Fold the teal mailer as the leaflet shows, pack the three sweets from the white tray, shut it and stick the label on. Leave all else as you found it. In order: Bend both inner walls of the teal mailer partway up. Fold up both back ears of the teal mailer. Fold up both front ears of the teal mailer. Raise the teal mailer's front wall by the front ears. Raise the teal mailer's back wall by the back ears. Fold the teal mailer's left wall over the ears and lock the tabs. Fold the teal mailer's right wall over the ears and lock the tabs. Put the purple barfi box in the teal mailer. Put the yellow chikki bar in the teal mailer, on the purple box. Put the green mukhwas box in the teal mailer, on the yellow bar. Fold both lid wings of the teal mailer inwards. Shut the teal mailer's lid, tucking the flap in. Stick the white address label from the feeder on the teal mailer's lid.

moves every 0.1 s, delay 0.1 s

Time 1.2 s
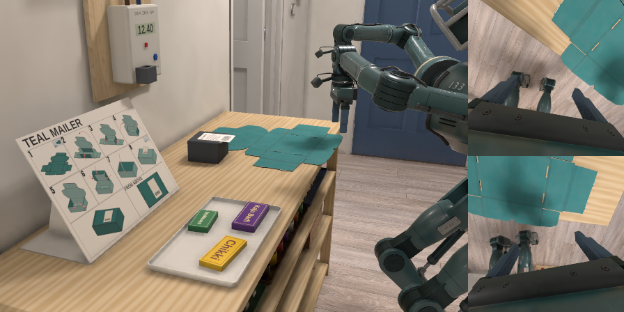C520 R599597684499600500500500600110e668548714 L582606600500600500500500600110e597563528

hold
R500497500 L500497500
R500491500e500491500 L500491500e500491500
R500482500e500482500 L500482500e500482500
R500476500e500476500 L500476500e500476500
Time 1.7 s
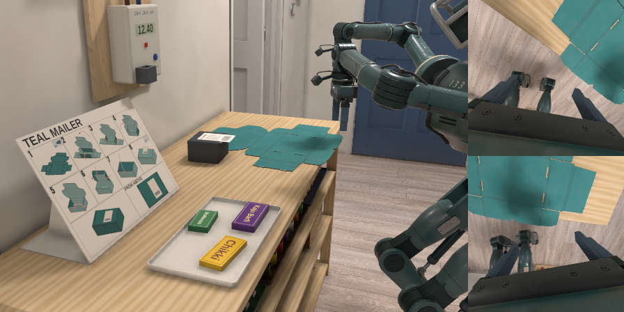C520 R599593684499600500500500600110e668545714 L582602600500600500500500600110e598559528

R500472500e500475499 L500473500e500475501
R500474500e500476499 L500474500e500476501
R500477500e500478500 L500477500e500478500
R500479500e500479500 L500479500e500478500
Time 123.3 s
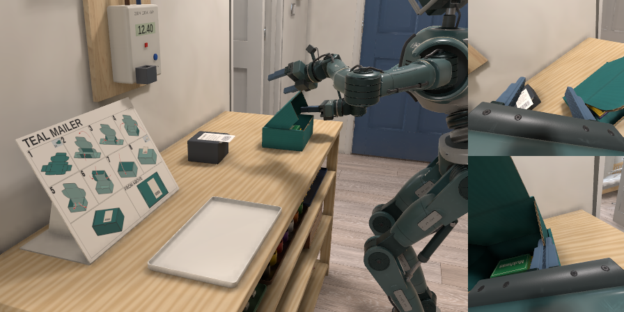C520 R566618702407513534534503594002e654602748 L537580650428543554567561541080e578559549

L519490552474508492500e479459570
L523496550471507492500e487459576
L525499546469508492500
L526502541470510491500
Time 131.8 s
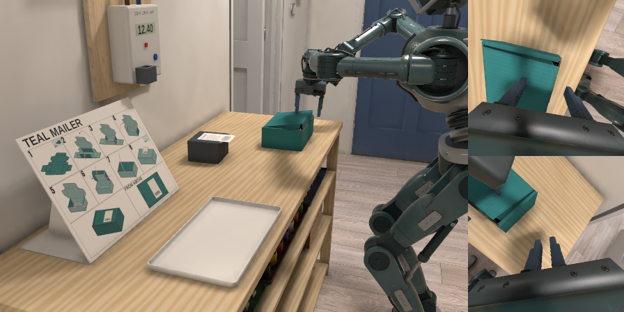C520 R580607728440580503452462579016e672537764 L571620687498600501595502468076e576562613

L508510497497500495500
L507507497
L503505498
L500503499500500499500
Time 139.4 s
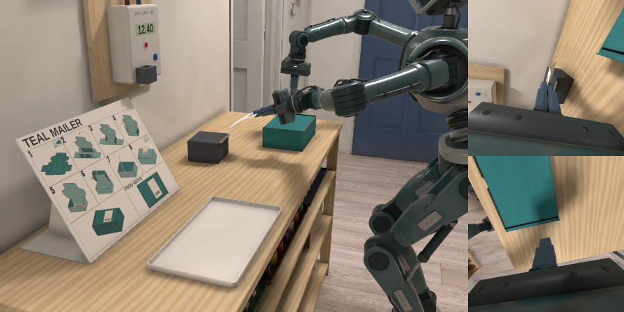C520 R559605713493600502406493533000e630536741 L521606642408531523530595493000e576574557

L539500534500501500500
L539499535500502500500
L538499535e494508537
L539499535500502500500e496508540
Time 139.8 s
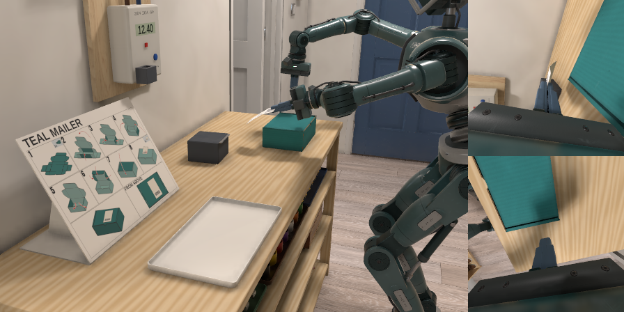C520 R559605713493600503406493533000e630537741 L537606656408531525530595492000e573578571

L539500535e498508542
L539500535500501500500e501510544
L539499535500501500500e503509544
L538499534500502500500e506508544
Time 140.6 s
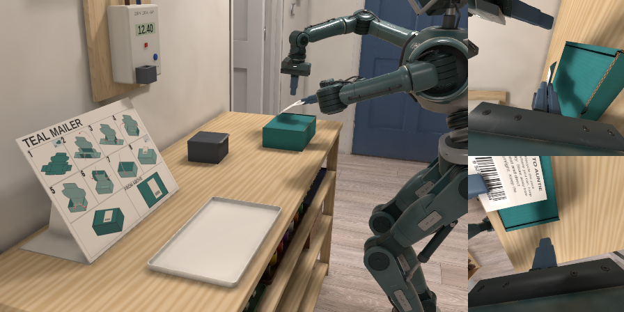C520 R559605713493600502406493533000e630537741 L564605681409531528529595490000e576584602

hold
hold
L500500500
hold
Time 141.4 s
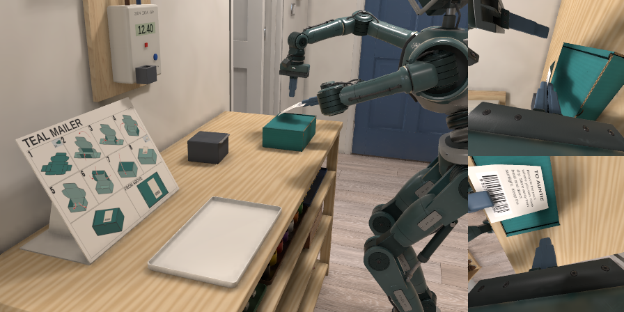C520 R556607707493600502406493533000e626538736 L563610681408528529527596491000e577586601

R479513464500502500500e477509469 L499518497502500504500
R479514464e477513467 L501516498501500504500
R482515468500501500500e481513470 L503514499
R486518476 L504513499501501502500
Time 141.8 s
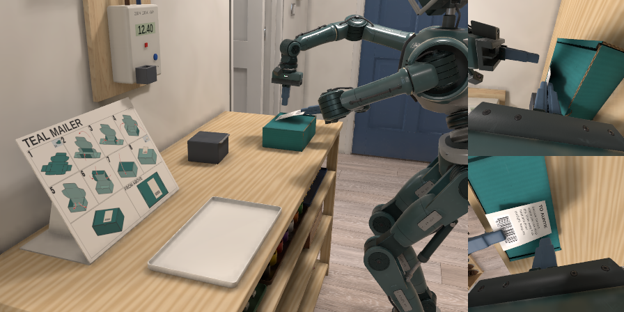C520 R547613693494600503406494535000e617543723 L564617680407523529521597493000e578590601

R492520486500501501500 L503510499
R496522494 L502506499500500501500
R499519499
R500516500 L500500500
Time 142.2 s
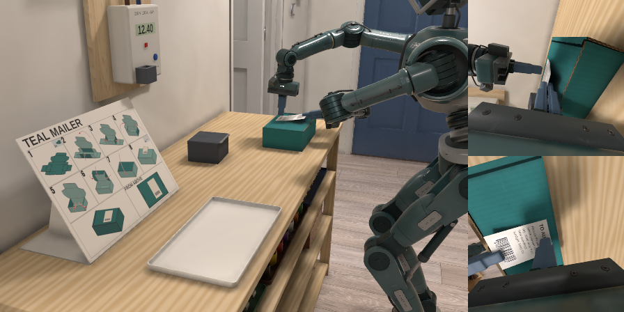C520 R545621689494600503407493535000e614548719 L564619680407521530520598494000e579592601

R500510500
hold
hold
L500500500501500500510
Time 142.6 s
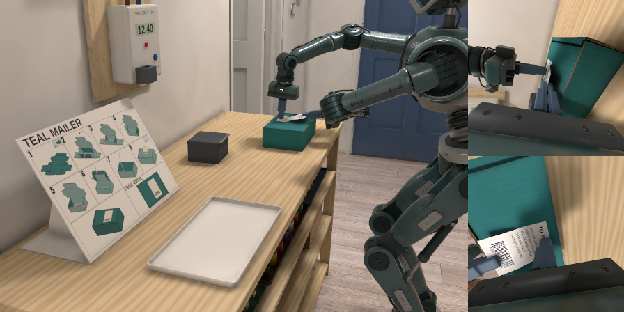C520 R545623689493600503407493536000e614549719 L564619680407521530520598493000e579591601

L500500500501500500509
hold
hold
L503499499500500499500
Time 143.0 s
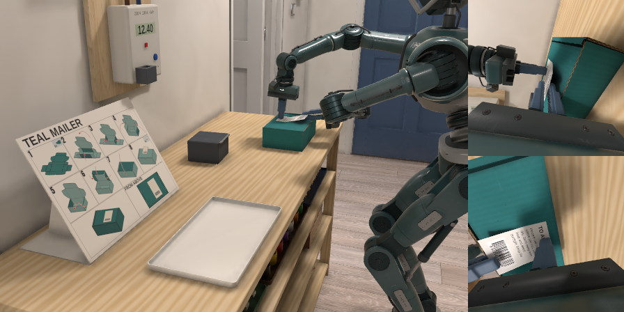C520 R545623689493600503407493536000e614549719 L564619680407520530519598494009e579592601

L510496496
L517493492499500497500
L518492488498500494500
R500502500 L510491482497500490500e495494489
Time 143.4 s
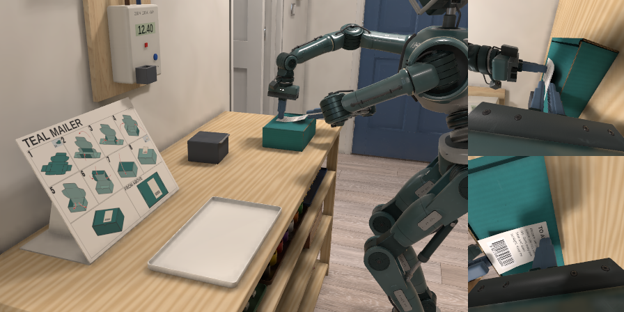C520 R545623689493600502407493535000e614549719 L570617677408525530524597492009e579592600

R500498500 L499490474495500487500
R504494499 L490488469494499484500
R509491497 L488488466494500482500
R514494495 L488487465494500482500
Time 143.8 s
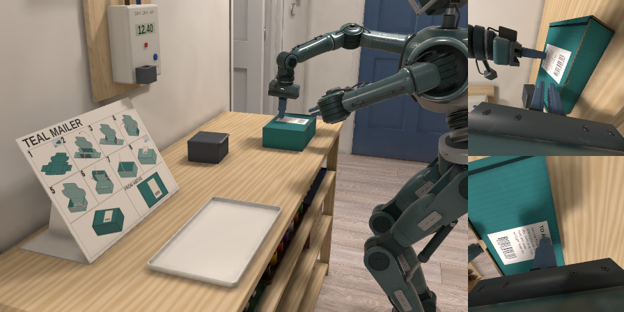C520 R547621688493600503407493535000e615547720 L569612665416547527545588486009e575587587

R515501494e505491507 L487487465494500482500
R512508496e503495504 L487488465493500482500e497481460
R506511498 L488488465493500482500e499480461
R502509499 L489487465494500482500e502481461
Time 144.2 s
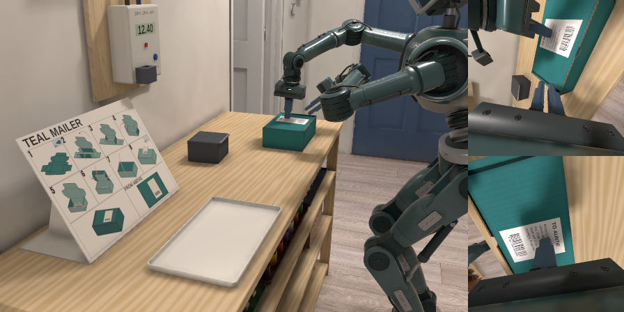C520 R551623686493600503407493535000e616546722 L564607650432570522566572478009e574580570

R500505500 L489487464494499482500
R500503500 L489488466494500483500
R500498500 L490488469495500484500
R504493498 L493491478496500488500
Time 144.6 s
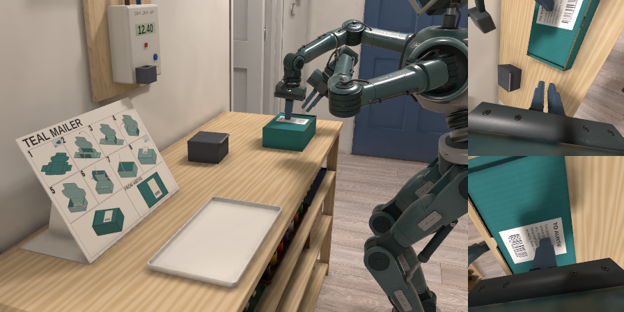C520 R551623686493600503407493536000e616546723 L560602637448584517580554474009e576575559

R510490496 L497496490
R514494495
R516502495
R512508495
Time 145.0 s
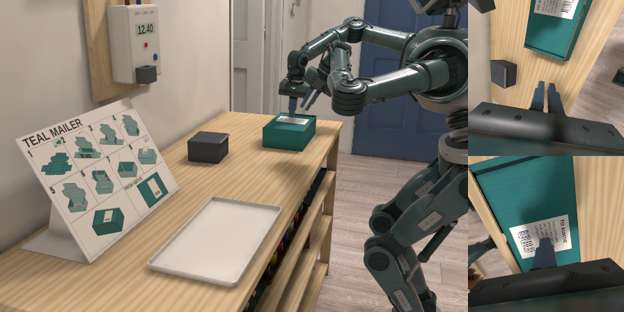C520 R557621684493600503407493535000e618543725 L559600633455588514584547473009e577572554

R506512497 L500500500
R502511499
R500506500
R500503500
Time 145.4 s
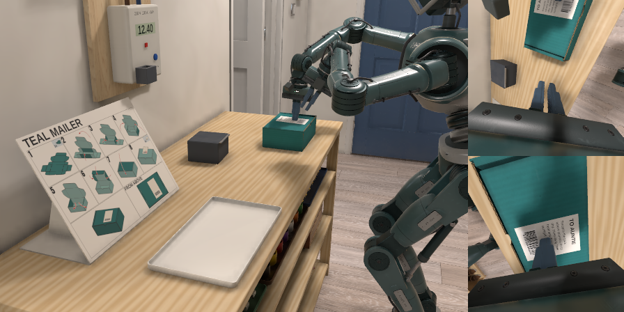C520 R558623684493600503407492535000e618544726 L559600633455588514584547473009e577572554

R500497500
R504492499e502491500
R510490497
R515494495
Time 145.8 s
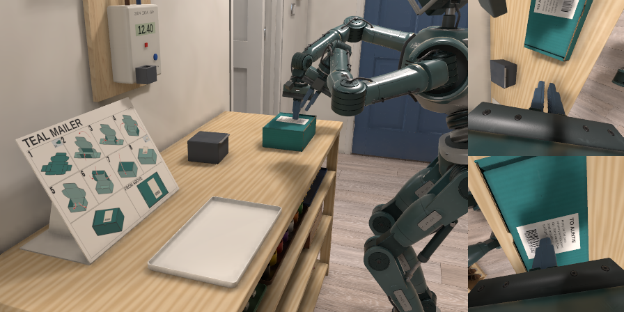C520 R559621683493600503407493535000e618542726 L559600633455588514584547473009e577572554

R517501493
R513508494
R506513497
R502512500
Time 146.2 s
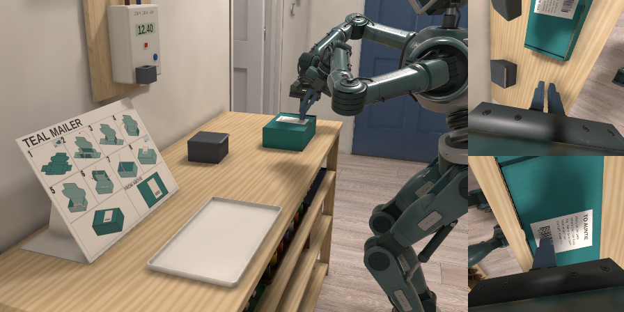C520 R565623681493600503407493535000e620540727 L559600633455588514584547473009e577572554

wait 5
L499500500
hold
hold
R500494500500500499540 L499500500500500500531
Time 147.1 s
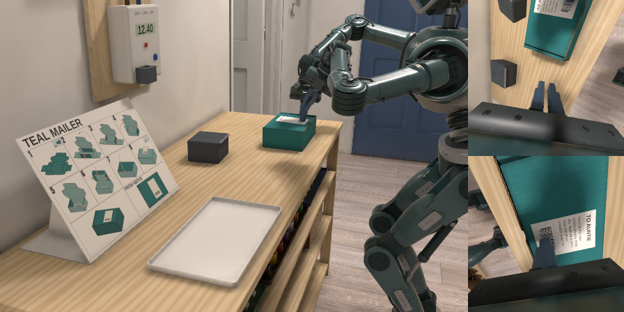C520 R565624681493600502407493536000e619541728 L559600633455588514584547473009e577572554

R501482501
R501469503500500501500e508481503
R505465505501500502500e512476506
R512468513502500503500
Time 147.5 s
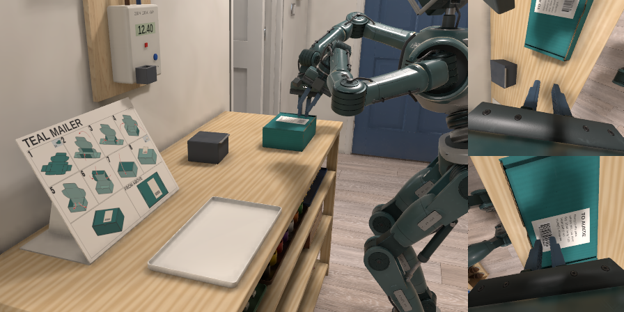C520 R566615682493600502407492535025e622535729 L559600633455588514584547473034e577572554

R519474520502500505500
R524479526502500507500
R527481529503500507500
R529482530503500507500e538483527
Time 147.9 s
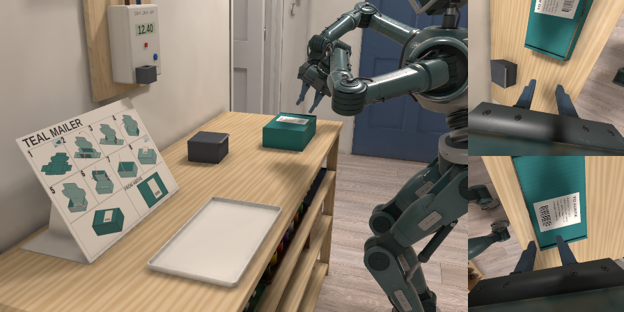C520 R574604691484599505408483535040e635527740 L559600633455588514584547473040e577572554

R529482530503500507500e541485526
R528481530503500507500e543490526
R527482530503500507500e543495524 L500500500
R524485526503500506500
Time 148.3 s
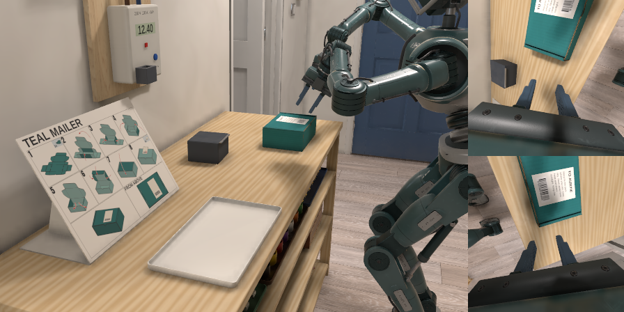C520 R586597703474596509410472534040e652523751 L559600633455588514584547473040e577572554

R520488520503500505500
R511493511
hold
hold
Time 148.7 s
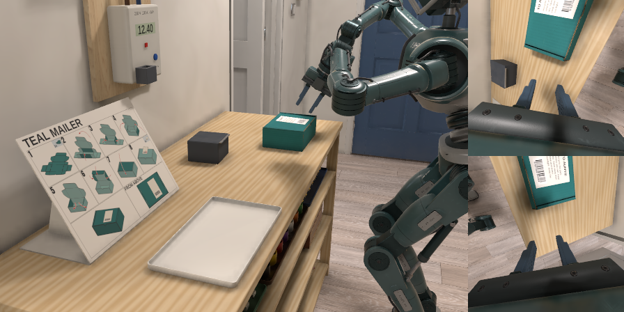C520 R593592710468594512412465533040e661523755 L559600633455588514584547473040e577572554

hold
hold
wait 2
L501500500
hold
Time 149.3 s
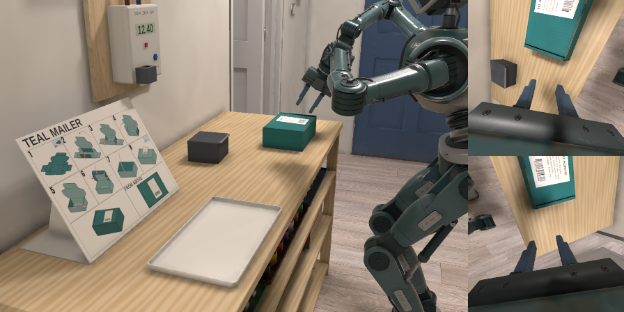C520 R593592710468594512412466533040e661523755 L559600633455588514584547473040e577572554

hold
hold
hold
hold
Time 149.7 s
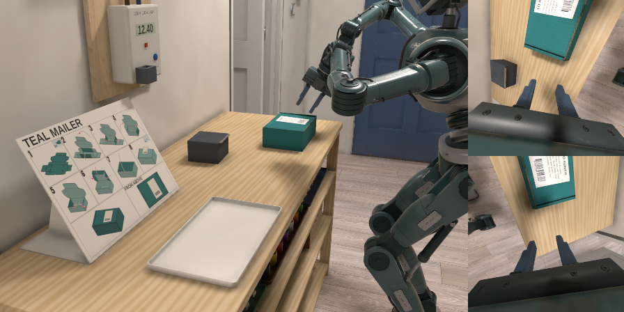C520 R593592710468594512412466533040e661523755 L559600633455588514584547473040e577572554

hold
hold
hold
hold
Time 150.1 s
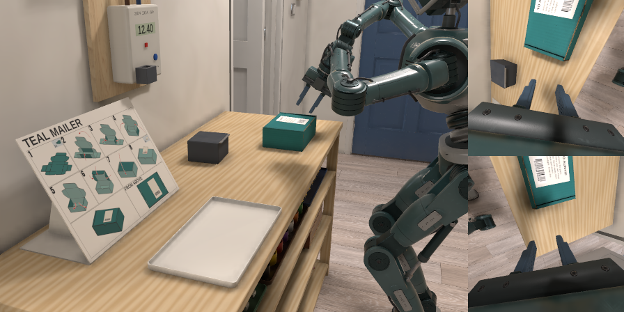C520 R593592710468594512412466533040e661523755 L559600633455588514584547473040e577572554

done
